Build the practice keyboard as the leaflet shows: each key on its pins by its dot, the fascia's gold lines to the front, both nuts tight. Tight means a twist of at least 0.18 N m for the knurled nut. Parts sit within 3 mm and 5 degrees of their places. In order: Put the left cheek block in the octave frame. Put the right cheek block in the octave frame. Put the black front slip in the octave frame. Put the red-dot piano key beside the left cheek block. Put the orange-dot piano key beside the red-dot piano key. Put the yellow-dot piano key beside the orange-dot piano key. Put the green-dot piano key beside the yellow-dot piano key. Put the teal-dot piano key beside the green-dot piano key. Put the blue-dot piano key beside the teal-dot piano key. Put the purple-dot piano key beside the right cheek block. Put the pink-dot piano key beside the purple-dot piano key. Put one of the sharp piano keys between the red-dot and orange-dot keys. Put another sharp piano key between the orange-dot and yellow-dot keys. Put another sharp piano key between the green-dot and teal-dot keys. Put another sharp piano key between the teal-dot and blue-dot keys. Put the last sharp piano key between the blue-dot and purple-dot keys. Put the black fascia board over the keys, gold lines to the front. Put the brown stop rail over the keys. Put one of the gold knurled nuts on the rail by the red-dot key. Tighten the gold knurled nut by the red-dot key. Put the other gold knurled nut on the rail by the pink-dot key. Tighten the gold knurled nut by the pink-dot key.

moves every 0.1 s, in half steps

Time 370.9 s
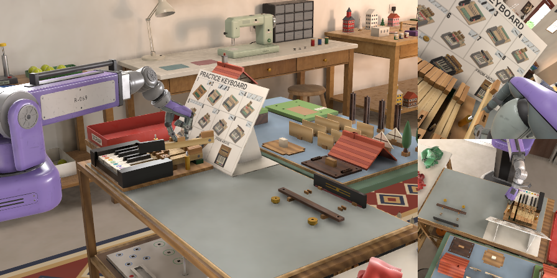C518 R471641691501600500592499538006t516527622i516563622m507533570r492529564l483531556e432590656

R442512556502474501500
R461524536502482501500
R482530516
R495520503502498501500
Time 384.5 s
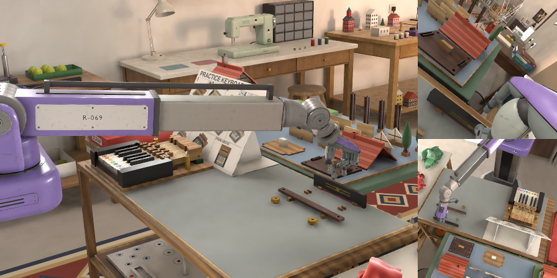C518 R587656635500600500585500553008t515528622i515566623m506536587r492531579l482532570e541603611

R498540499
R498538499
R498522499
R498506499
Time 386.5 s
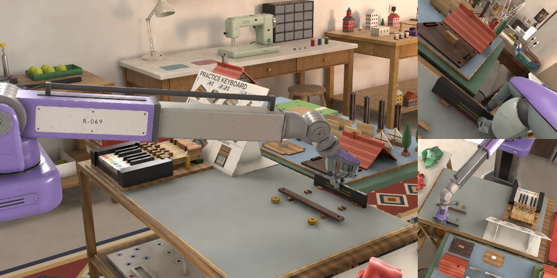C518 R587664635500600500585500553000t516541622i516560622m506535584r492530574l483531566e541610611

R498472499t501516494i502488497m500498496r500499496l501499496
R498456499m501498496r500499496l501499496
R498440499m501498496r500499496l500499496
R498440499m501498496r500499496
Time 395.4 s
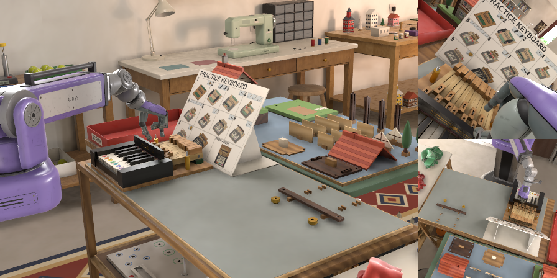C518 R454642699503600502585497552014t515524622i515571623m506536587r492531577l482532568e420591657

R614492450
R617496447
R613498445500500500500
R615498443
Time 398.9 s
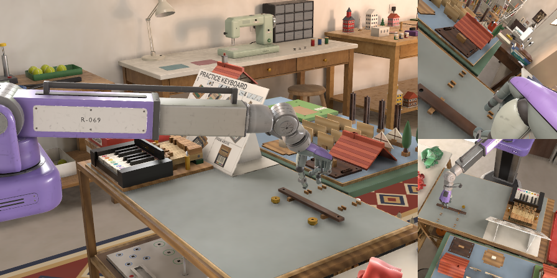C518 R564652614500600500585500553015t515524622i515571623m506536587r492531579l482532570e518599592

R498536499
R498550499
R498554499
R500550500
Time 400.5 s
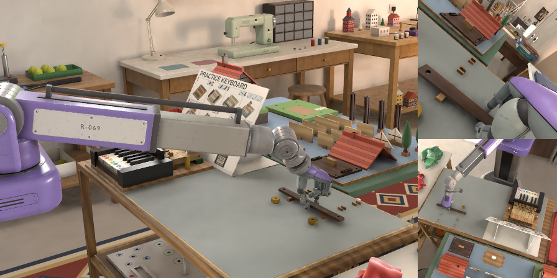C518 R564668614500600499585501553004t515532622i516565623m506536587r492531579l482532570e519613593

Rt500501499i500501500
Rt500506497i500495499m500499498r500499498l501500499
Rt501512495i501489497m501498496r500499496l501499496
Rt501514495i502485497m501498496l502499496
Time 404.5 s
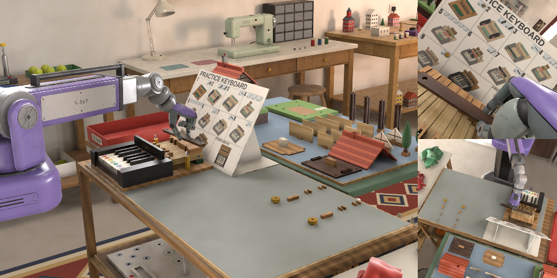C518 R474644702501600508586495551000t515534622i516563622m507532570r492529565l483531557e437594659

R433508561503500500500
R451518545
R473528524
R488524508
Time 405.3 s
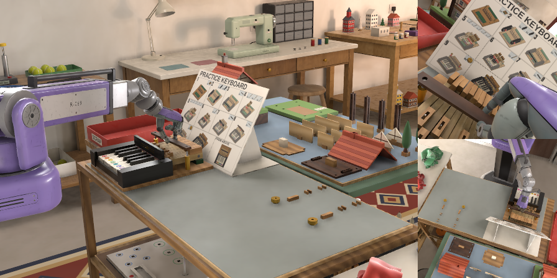C518 R462650713501600509586494551000t515534622i516563622m507532570r492529565l483531557e428599668

hold
hold
R503498497
hold
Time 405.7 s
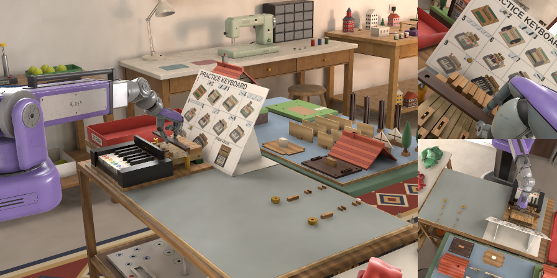C518 R463650713501600509586494551000t516534622i516563622m507532570r492529564l483531557e429599668

hold
R500498497
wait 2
R500498497502498501500
hold
R500500497503498500500
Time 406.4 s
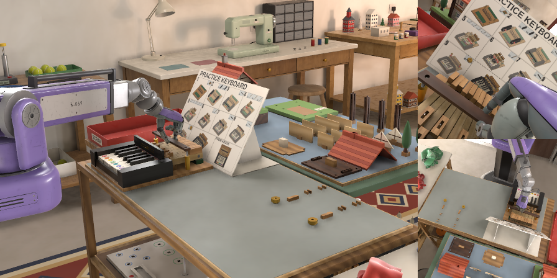C518 R463650712501600510585494552000t516534622i516563622m507532570r492529564l483531557e429599668

R500500497503496500500
R500500497502496501500
R501498498502496501500
R503498497
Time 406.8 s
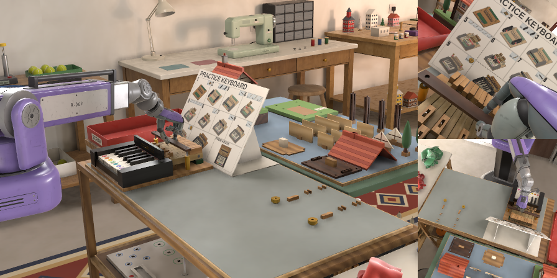C518 R463651712500599511584494554000t516534622i516563622m507532570r492529564l483531557e429599667

hold
R500502497
R498504499
R498506499t501513495
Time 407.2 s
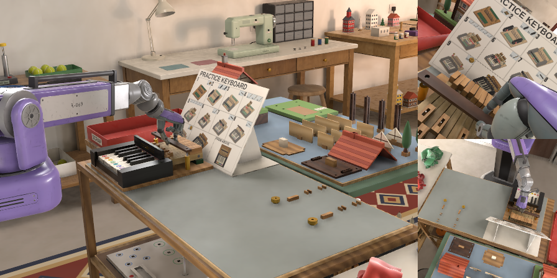C518 R463651712500599511584494555000t516534622i516563622m507532570r492529564l483531557e430600666

R500506497
hold
hold
hold
hold
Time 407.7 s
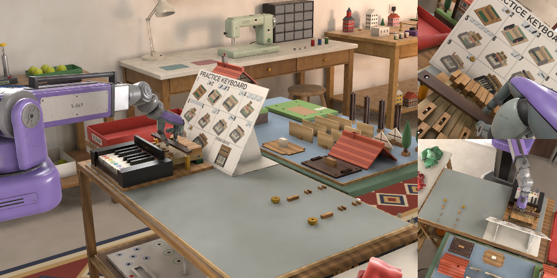C518 R463652712500599511584494555000t516533622i516563622m507532570r492529564l483531557e430601666

R501498498502502501500
R501500498
R500504497
R500506497501500498500
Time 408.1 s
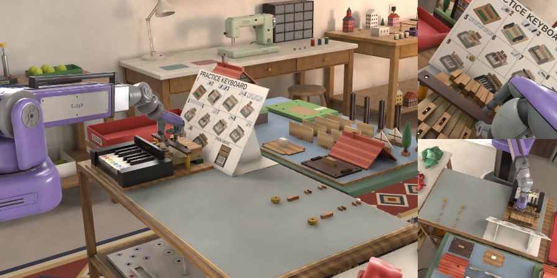C518 R463653712500599512584494554000t516533622i516563622m507532570r492529564l483531557e430601666

R500508497
R500508497
R500508497
R501504498
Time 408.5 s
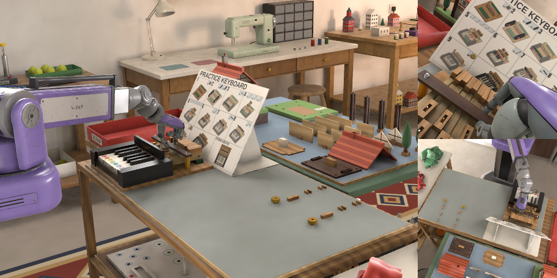C518 R463655712500599512584493554000t516534622i516563622m507532570r492529564l483531557e429603666

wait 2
R498500499
hold
Rt500507498i500494499r500500499
Rt500499500i500499500r500500501l499500500
Ri500501500r499500500l499500500
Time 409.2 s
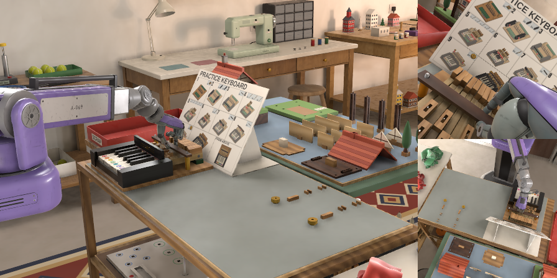C518 R463655712500599512584493554000t516533622i515564622m507532570r492529565l483531557e429604666

Rt500499500r500500499l501500500
Rt500499500i500501500r500500499l501500500
Ri500501500
Rt501495500i500505501m500500501r500500501l500500501
Rt500495500m500500503r500501505l500499505
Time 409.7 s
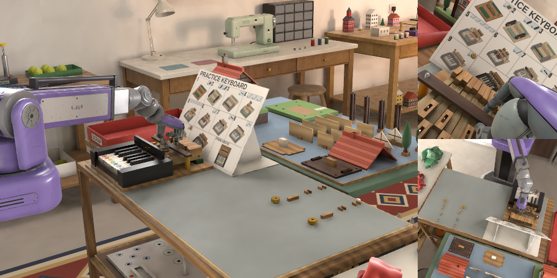C518 R463656712500599512584493554006t516529622i516567623m507532570r492529565l482531557e429604666

Ri499503500m500502511r500501506l500500509
Rt499498500m500501507l500500508
Rm499503511r500500505l500501508
Rm499502507r500500505
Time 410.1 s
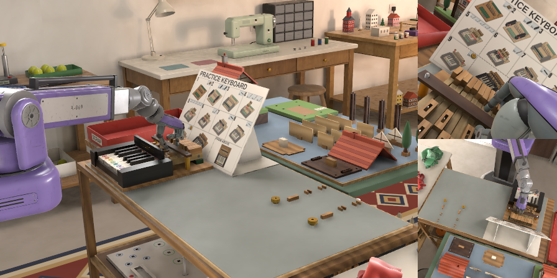C518 R463656712500599512584493554010t515527622i515569623m506534581r492529573l482531566e429604666

R500486497m499502507r499501503l500502505
R501466496r499501503l500501502
R515452481t500495500i500504500m500501502l500501502
R538448453497500500500t500494500i500505500r500501502
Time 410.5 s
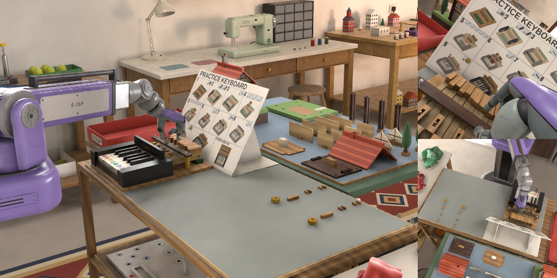C518 R464650711500599512584493554012t515526622i515570623m506536586r491530577l482532569e430599665

R558456428l501501502
R571474411
R580488400497500500500
R581496399i500501500
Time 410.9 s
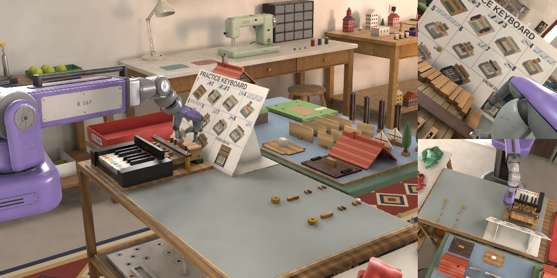C518 R480644691500599510584495554019t515521622i515574623m506536587r491531579l482532571e441593650

R580498400496500499500
R581498399
R581498399496502499500
R580498400
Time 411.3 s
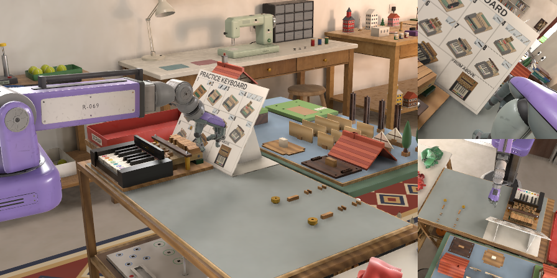C518 R498644669500600508584496554020t515521622i515574623m506536587r491532579l482532571e455593634

R580498400496502499500
R581498399
R581498399496500499500
R581498399
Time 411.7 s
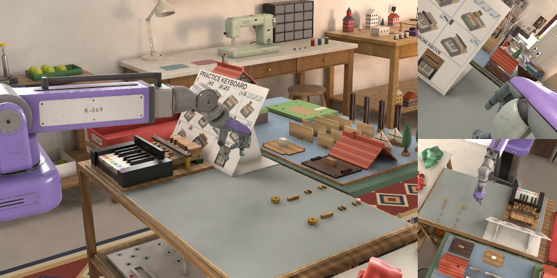C518 R513644651500600506584497554020t515520622i515574623m506536587r491532579l482532571e470593618

R580498400496500499500
R580500400
R581500399496502499500
R580498400
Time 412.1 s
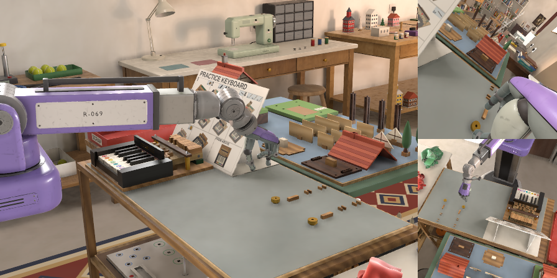C518 R533644627500600504584498554020t515520622i515574623m506536587r491532579l482532571e486592602

R579498402496500499500
R580498400496500499500
R576502402
R574506405496502499500
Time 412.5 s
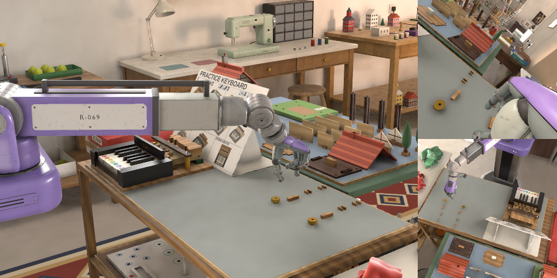C518 R550644605499600502584499554020t515520622i515574623m506536587r491532579l482532571e502592586

R568516416
R559528427
R540540447498500499500
R518544474
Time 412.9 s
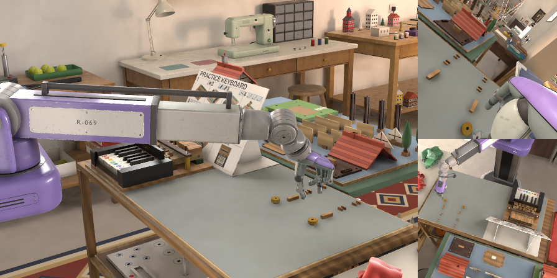C518 R561651592500600501584500554020t515520622i515574623m506536587r491532579l482532571e514597573

R505536491
hold
hold
R499498502
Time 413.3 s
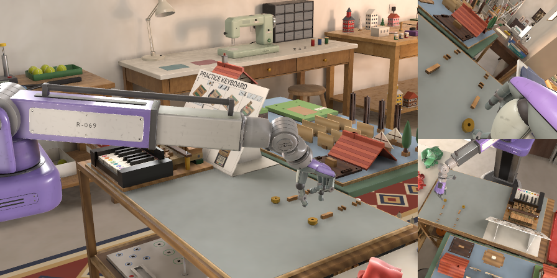C518 R561655591500600500584500554020t515520622i515574623m506536587r491532579l482532571e515601573

hold
hold
hold
R497498500
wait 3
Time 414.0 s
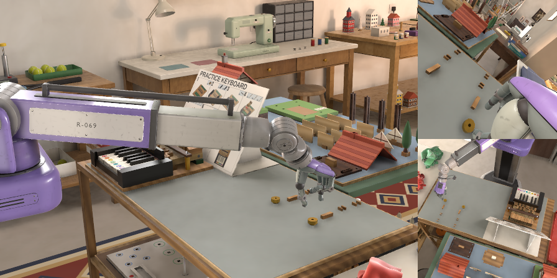C518 R561655592500600500584500554020t515520622i515574623m506536587r491532579l482532571e515601573

R497516500
R497532500
R500544500
R500548500
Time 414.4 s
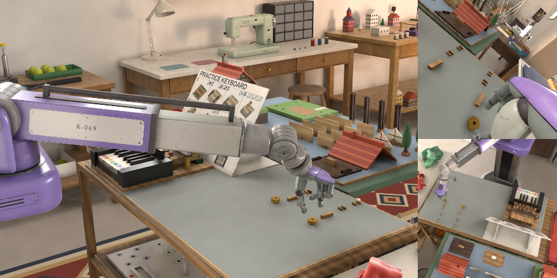C518 R561659592500600500584500554020t515520622i515574623m506536587r491532579l482532571e515607573

R498546499
R497538500
R498522499
hold
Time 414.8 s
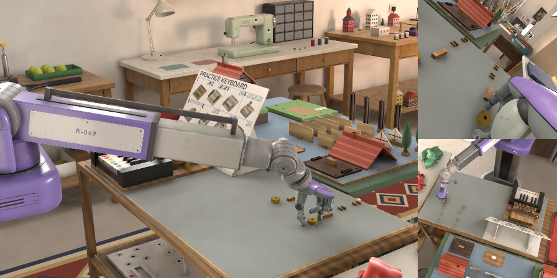C518 R561669592500600500584500554020t515520622i515574623m506536587r491532579l482532571e515614573

hold
Rt500501500i500499500
Rt500505500i500496500
hold
Rt500504500i500496500
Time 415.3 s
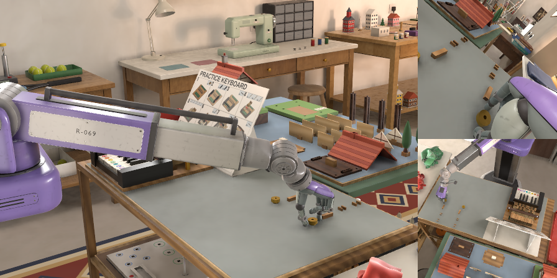C518 R561669592500600500584500554014t515525622i515571623m506536587r491532579l482532571e515614573

Rt500504500i500496500
Ri500496500
Rt500503500i500496499
Rt500504500i501495499
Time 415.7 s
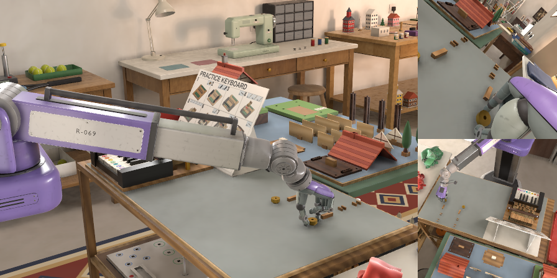C518 R561669592500600500584500554008t515528622i515566623m506536587r491532579l482532571e515614573

hold
Rt499500500i500504501
Rt500505498i500499500m500499499r500499498l500500499
Rt501511496i501492498m500498496r500499496l501499496
